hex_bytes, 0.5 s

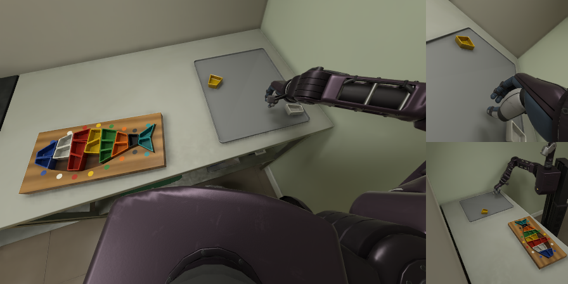R 210 421 354, -1 100 4, -4 -4 100, 15, tips 13 25 105, 20 52 106, 5 53 105, -8 34 55, -18 33 50. Base. Camera 501, 0 91 41, 100 0 0

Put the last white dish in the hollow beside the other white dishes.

3008E48A27EF7EE989D20800800800800800800800800800800800800800800800800800800
